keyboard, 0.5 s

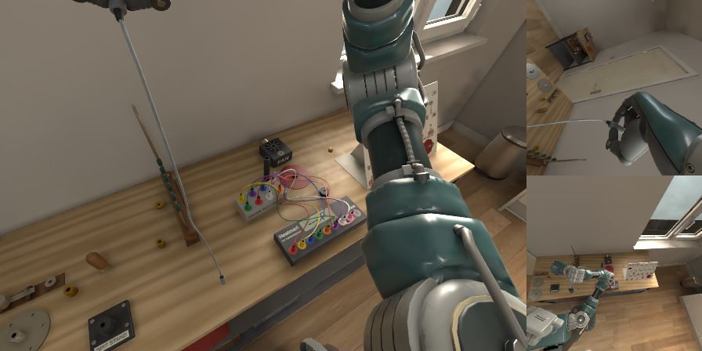R -128 61 247, -43 79 43, -88 -26 -41, 1, tips 17 34 106, 18 56 108, 7 45 62, -10 43 56, -22 41 51. Base. Camera 740, 0 76 65, 100 0 0

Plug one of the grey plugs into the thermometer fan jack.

> a22 f28 s41 l1 x1
